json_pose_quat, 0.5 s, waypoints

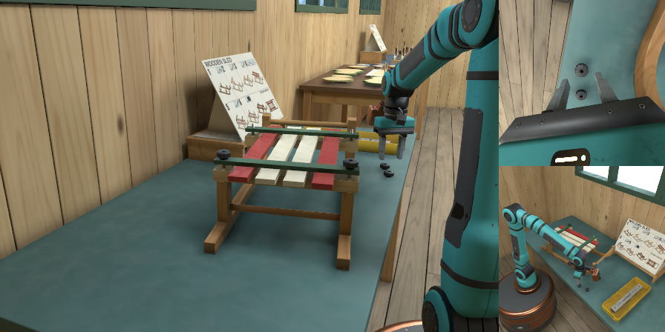R 214 -550 71, 0 1 -100, 92 40 0, 48. Camera 275 813 482, 27 -91 -33, -96 -28 0
{"arm": {"position": [0.214, -0.550, 0.071], "rotation": [0.003, -0.549, -0.836, -0.003], "gripper": 0.048}}

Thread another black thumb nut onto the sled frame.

{"arm": {"position": [0.215, -0.550, 0.016], "rotation": [0.000, -0.550, -0.835, -0.001]}}
